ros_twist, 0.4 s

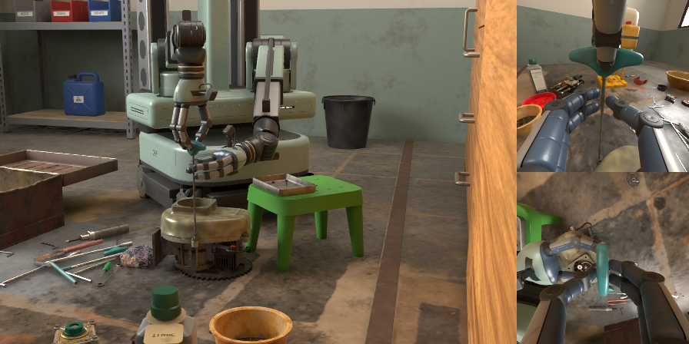R 633 -360 345, 0 0 -100, 33 -94 0, 14, tips 0 -16 146, 12 15 147, -12 15 147. L 631 -353 277, 34 -93 -11, -94 -34 0, 7, tips 0 12 146, 12 -12 147, -12 -12 147. Camera 1989 -900 585, -87 45 -21, 46 89 0

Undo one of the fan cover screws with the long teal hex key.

right_twist: {linear: {x: 0.000, y: 0.000, z: 0.000}, angular: {x: 0.00, y: 0.00, z: 0.02}}
right_gripper: {position: 0.000}
right_thumb: {thumb_x: 0.000, thumb_y: 0.051, thumb_z: -0.027}
right_index: {index_x: 0.000, index_y: -0.035, index_z: -0.017}
right_middle: {middle_x: 0.000, middle_y: -0.039, middle_z: -0.018}
left_twist: {linear: {x: 0.000, y: 0.000, z: 0.000}, angular: {x: 0.00, y: 0.00, z: 0.00}}
left_gripper: {position: 0.008}
left_thumb: {thumb_x: 0.000, thumb_y: 0.000, thumb_z: 0.000}
left_index: {index_x: 0.000, index_y: 0.000, index_z: 0.000}
left_middle: {middle_x: 0.000, middle_y: 0.003, middle_z: 0.001}
